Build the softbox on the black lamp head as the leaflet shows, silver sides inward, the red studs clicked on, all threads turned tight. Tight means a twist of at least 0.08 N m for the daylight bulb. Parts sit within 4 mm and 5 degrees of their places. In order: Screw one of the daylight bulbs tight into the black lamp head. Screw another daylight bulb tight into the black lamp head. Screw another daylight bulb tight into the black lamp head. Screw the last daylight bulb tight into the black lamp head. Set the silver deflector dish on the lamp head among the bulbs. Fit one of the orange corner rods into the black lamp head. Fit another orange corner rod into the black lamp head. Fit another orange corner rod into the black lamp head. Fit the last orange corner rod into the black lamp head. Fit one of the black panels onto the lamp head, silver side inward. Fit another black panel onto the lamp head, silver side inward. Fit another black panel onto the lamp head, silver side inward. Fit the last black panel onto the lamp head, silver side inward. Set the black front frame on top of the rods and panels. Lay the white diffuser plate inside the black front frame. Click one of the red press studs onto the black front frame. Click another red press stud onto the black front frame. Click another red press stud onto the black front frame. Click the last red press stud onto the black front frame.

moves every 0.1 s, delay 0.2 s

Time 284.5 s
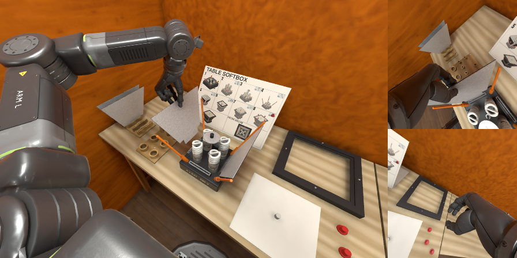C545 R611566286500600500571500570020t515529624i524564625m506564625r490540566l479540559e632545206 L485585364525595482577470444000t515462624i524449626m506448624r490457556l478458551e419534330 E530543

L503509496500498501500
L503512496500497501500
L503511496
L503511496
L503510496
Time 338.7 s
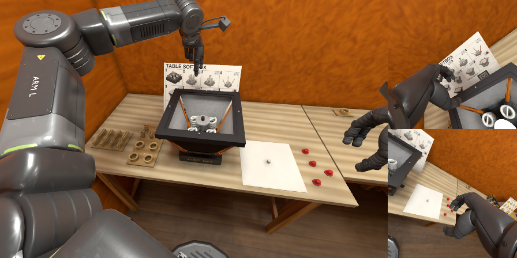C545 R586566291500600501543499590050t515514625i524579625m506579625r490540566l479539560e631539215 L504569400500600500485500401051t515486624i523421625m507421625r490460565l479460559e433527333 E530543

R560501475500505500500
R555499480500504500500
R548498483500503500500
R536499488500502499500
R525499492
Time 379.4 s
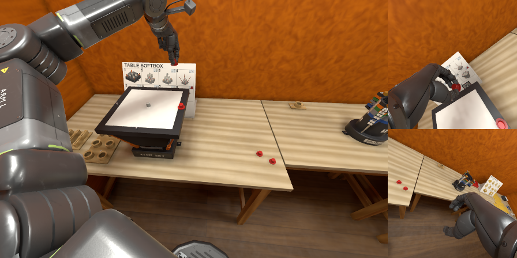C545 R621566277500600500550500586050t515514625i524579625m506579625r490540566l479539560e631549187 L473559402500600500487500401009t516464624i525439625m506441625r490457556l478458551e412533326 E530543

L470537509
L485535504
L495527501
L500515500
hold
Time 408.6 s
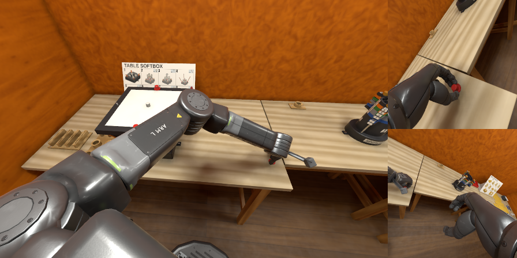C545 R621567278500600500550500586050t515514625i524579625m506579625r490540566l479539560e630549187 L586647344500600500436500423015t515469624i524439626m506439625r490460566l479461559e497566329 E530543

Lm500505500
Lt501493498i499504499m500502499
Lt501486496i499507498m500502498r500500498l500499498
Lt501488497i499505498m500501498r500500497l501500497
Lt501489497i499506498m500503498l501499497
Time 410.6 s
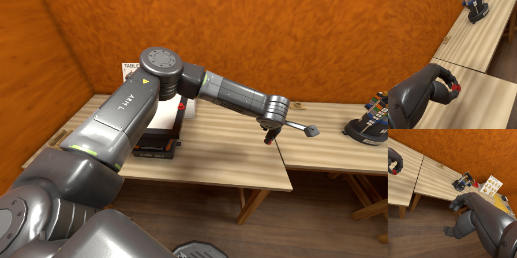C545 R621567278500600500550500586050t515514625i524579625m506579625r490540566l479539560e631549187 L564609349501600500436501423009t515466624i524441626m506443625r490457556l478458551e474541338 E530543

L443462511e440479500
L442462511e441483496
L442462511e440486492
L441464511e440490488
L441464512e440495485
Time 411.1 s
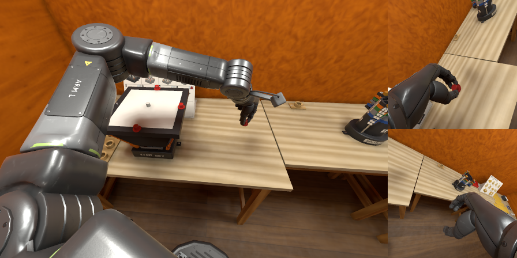C545 R621567277500600500550500586050t515514625i524579625m506579625r490540566l479539560e631549187 L540591353501600500436501423009t515466624i524441626m506443625r490457556l478458551e445531337 E530543

L440465512e442500482
L441465512e446503480
L440466512i498510496
L440467512
L440470512
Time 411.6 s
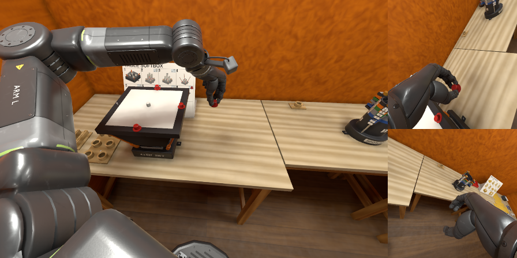C545 R621566277500600500550500586050t515514625i524579625m506579625r490540566l479539560e631549187 L511574359501600500436501423009t515466624i525441626m506443625r490457556l478458551e416531328 E530543

L439473512
L437476513
L436480513
L436484513
L435488513
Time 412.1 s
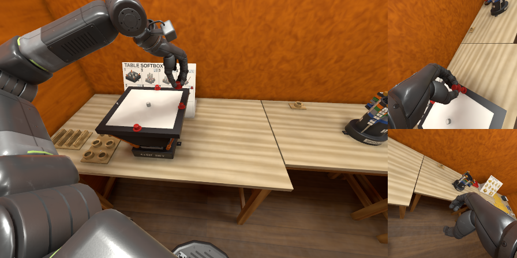C545 R621566277500600500550500586050t515514625i524579625m506579625r490540566l479539560e631549187 L477560366501600500436500423009t514466624i525442625m506443625r490457556l478458551e397541316 E530543

L434491514
L434494514
L434499513
L434504513t503486496m500504499
L438513512
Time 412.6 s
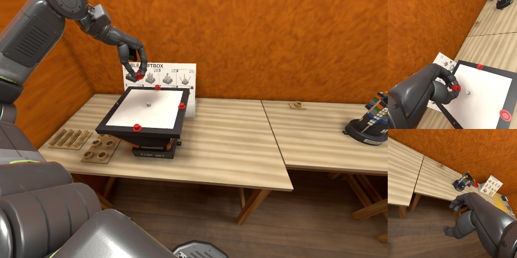C545 R621566277500600500550500586050t515514625i524579625m506579625r490540566l479539560e631549187 L447557372501600500436500423009t514466624i525442625m506443625r490457556l478458551e387552306 E530543

L444524512
Re501500500 L456534509e491522484
L472540506e493522484
L487536503e495518488
L497526501
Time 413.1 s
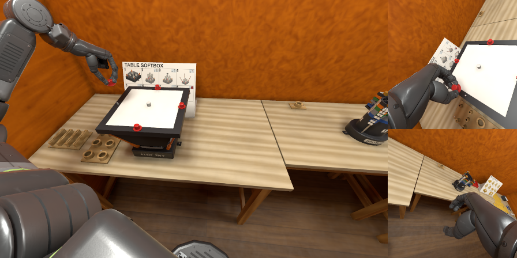C545 R621566277500600500550500586050t515514625i524579625m506579625r490540566l479539560e631548187 L422570376501600500436500423009t515466624i525442625m506443625r490457556l478458551e382561298 E530543

L500516500
L502506500
hold
Lt504486495i497510496
hold
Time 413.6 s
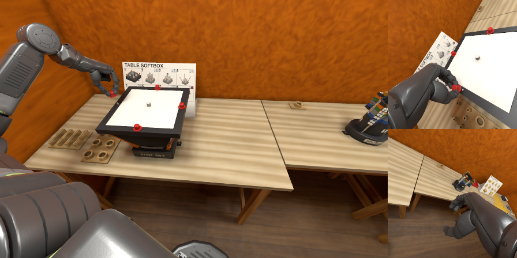C545 R621566277500600500550500586050t515514625i524579625m506579625r490540566l479539560e631548187 L420578377500600500436500423009t515466624i525442625m506443625r490457556l478458551e381565295 E530543

hold
hold
hold
L502499500
L503499500
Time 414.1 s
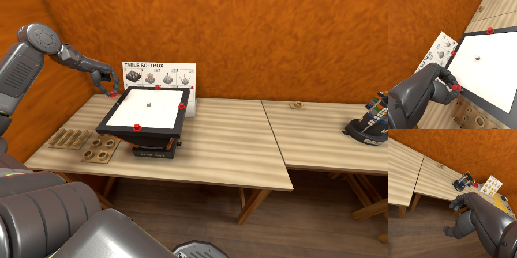C545 R621566277500600500550500586050t515514625i524579625m506579625r490540566l479539560e631548187 L421578377500600500436500423009t516466624i524441625m506443625r490457556l478458551e381565295 E530543

hold
hold
hold
L501507501t501486495
L502516502
L501521501
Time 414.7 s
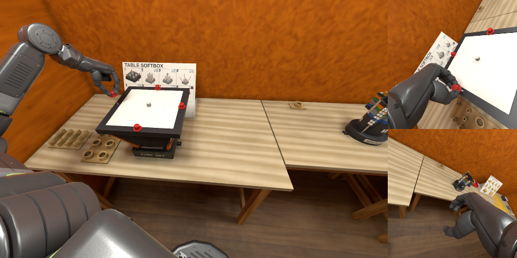C545 R621566277500600500550500586050t515514625i524579625m506579625r490540566l479539560e631548187 L421579377500600500436500423009t516466624i524441625m506443625r490457556l478458551e381565295 E530543

L501519500
L501514500
L501510500
L501507500
L501507500
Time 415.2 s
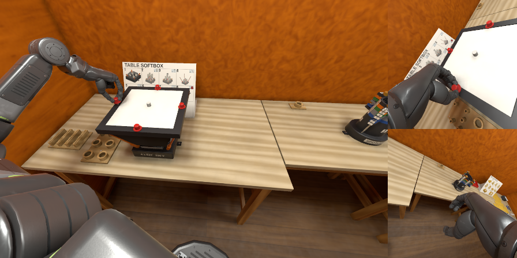C545 R621566277500600500550500586050t515514625i524579625m506579625r490540566l479539560e631548187 L421587377500600500436500423009t515466624i524442625m506443625r490457556l478458551e380566292 E530543

hold
L501503501
hold
hold
hold
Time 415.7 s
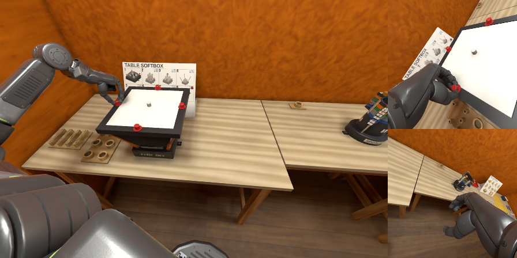C545 R621566277500600500550500586050t515514625i524579625m506579625r490540566l479539560e631548187 L421589377500600500436500423009t514467624i524442625m506443625r490457556l478458551e380567292 E530543

L501505500
L501509500
L501511500
L500514500
L500516500t502485496i499506499m500504498
L500517500
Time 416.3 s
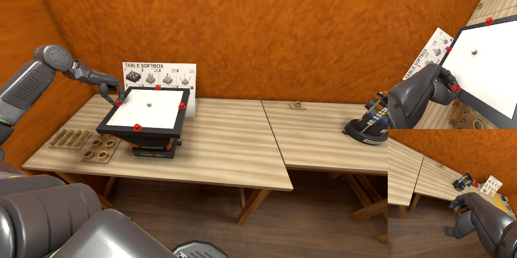C545 R621566278500600501550500586050t515514625i524579625m506579625r490540566l479539560e631548187 L421590378501600502436502423009t514468624i523443624m506444624r490457556l478458551e380567292 E530543

hold
hold
L499512499
L499507499
L499502500
L500498500e501503501
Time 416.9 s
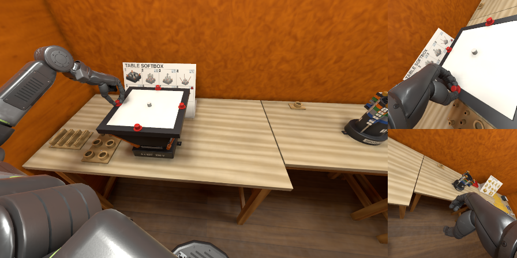C545 R621566278500600500550500586050t515514625i524579625m506579625r490540566l479539560e631549188 L422590378501600502436502423009t513469624i523444625m506444624r490457556l478458551e380567293 E530543

L500496500
L501495500
L501495500i498508497m500506497
hold
Lt502489497m500505498
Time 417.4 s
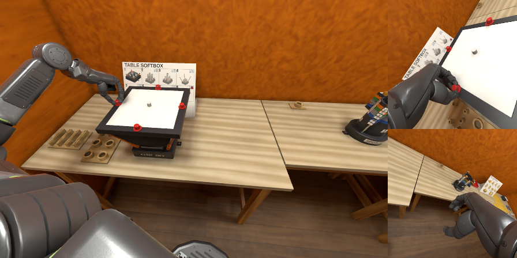C545 R621566277500600500550500586050t515514625i524579625m506579625r490540566l479539560e631548186 L421588377500600500436500423009t514467624i524442626m506443625r490457556l478458551e381567292 E530543

Lt502491497i498507497m500504498
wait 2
L500499499
L499501499
L499502499
L500503499
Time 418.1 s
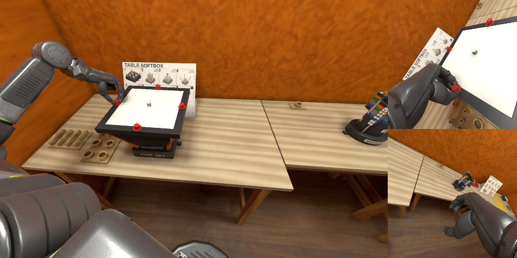C545 R621566277500600500550500586050t515514625i524579625m506579625r490540566l479539560e631548186 L421588377500600500436500423010t514468624i523442625m507443625r490457556l478458551e380567292 E530543

hold
hold
L501500500
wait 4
L501501500
hold
hold
L501500501t502487497i499507498m499505498
L502499502500501500500t502485496i499508497
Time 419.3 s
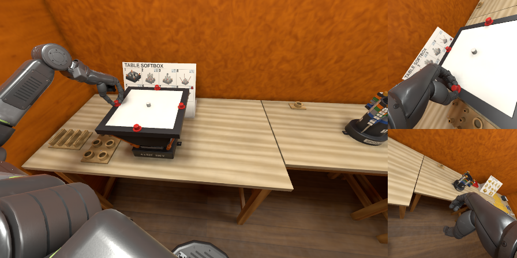C545 R621566278500600500550500586050t515514625i524579625m506579625r490540566l479539560e631548187 L421589377500600500436500423010t514468624i523443625m507443624r490457556l478458551e380568292 E530543

L502500502
L502501501m500505497
hold
L501501500
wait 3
Lt501493498i499504499m500503499
L501502500t500499500i500501500m500501500
Lt500501500i500499500m500499500
Lt500501500i500498500m500498500
Lt500502500i500497500m500497500
Lt500502500i500496500m500497500
Lt501508499i501488500m500489500r500502504l500501503
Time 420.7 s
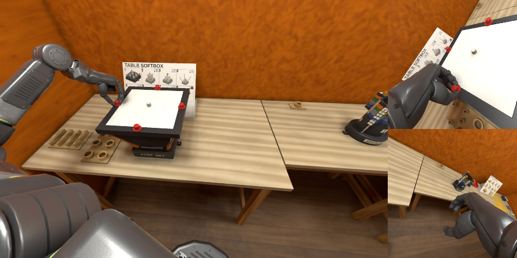C545 R621566278500600500550500586050t515514625i524579625m506579625r490540566l479539560e631548187 L421590377500600500435501424014t513470625i524442624m506440624r490457556l478458551e380567292 E530543

Lt501506500i500485501m500488501r500501503
Lt501504500i500490501m500487501r500502507l501502506
Li499498501m500495501r500500504l500501503
Lt501500500m500501500r500500504
L501495500t501506500i500496500m500497500r500500502l500500502
L501487500t501513500i500490500m500491500r500500502
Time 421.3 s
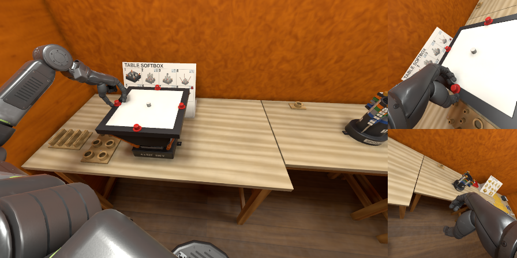C545 R621566277500600500550500586050t515514625i524579625m506579625r490540566l479539560e631548187 L421590377500600500435500424032t514476624i524430626m506428625r490459563l478460556e380567292 E530543

L500475500t500517500i500485500m500485500r500500502
L497464498t500515500i500485500m500485500r500500502l500500502
L488458493r500501501
L476458487r500501501
L464464481l501501501
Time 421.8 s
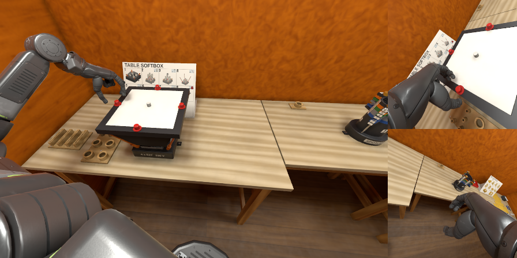C545 R621566277500600500550500586050t515514625i524579625m506579625r490540566l479539560e631548186 L419578376500600500435500424067t515494624i524412626m506412625r490459566l478460559e381565294 E530543

L454473477e499507496
Re501503502 L452483477e499511495
L458491480
L468497484
L479498489
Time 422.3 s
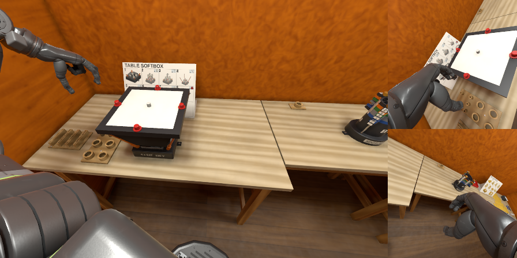C545 R621566278500600500550500586050t515514625i524579625m506579625r490540566l479539560e632549187 L400566367501600501435501424070t515496624i524411626m506411625r490460566l479461560e381568292 E530543

L488499494
L496499498
hold
hold
hold
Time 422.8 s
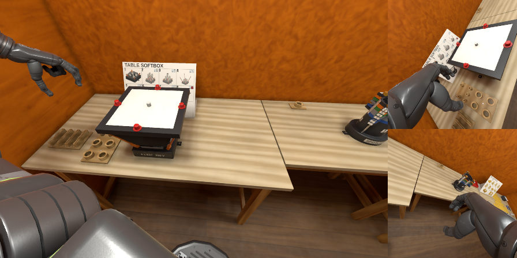C545 R621566277500600500550500586050t515514625i524579625m506579625r490540566l479539560e632549187 L392565363500600500435500424070t515496624i524411626m506411625r490460566l479461560e380569291 E530543

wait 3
L502498501
hold
hold
L501498500
hold
hold
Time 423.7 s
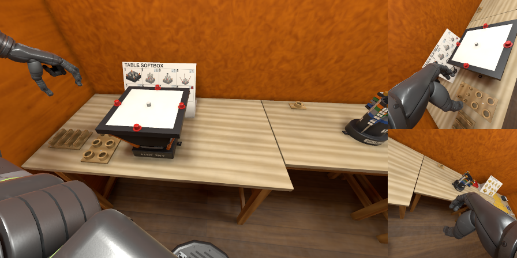C545 R621566277500600500550500586050t515514625i524579625m506579625r490540566l479539560e632549187 L392565363500600500435500424070t515496624i524411626m506411625r490460566l479461560e380568291 E530543

hold
hold
hold
hold
hold
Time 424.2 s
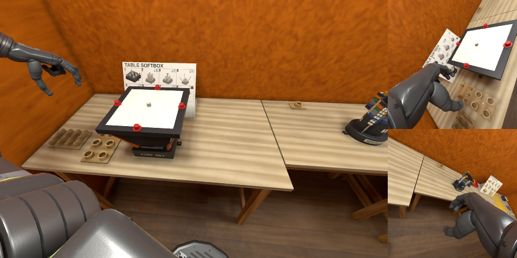C545 R621566277500600500550500586050t515514625i524579625m506579625r490540566l479539560e632549187 L392565363500600500435500424070t515496624i524411626m506411625r490460566l479461560e380568291 E530543

hold
hold
hold
hold
hold
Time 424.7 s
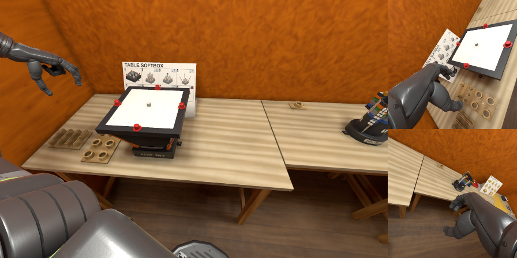C545 R621566277500600500550500586050t515514625i524579625m506579625r490540566l479539560e632549187 L392565363500600500435500424070t515496624i524411626m506411625r490460566l479461560e380568291 E530543

done
